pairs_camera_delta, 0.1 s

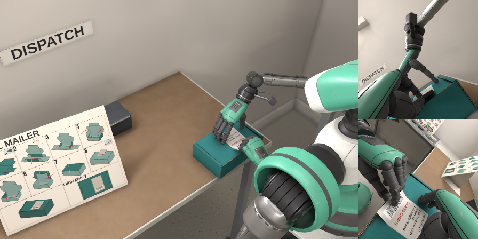R 201 53 1471, -1 73 68, -74 45 -49, 96, tips 14 -9 124, 21 103 125, 5 102 125, -13 104 122, -28 102 103. L 245 97 1431, -34 2 94, 33 94 9, 0, tips 18 -45 121, 16 -57 125, 7 -45 62, -10 -43 56, -22 -42 51. Base. Camera 1137, 1 -72 -69

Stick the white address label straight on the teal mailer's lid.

R: position x=+0 y=+2 z=+2 rotation rx=+0.2 ry=+0.6 rz=-0.4 thumb thumb_x=+0 thumb_y=+0 thumb_z=+0 index index_x=+0 index_y=+0 index_z=+0 middle middle_x=-1 middle_y=+1 middle_z=+0 ring ring_x=+0 ring_y=+0 ring_z=+0 little little_x=+0 little_y=+1 little_z=+0 | L: position x=-3 y=-7 z=-3 rotation rx=-0.2 ry=-0.1 rz=-0.1 thumb thumb_x=-1 thumb_y=-5 thumb_z=-2 index index_x=+2 index_y=+11 index_z=-4 middle middle_x=+0 middle_y=+0 middle_z=+0 ring ring_x=+0 ring_y=+0 ring_z=+0 little little_x=+1 little_y=+1 little_z=+1 | base forward=+0 left=+0 turn_left=+0.0
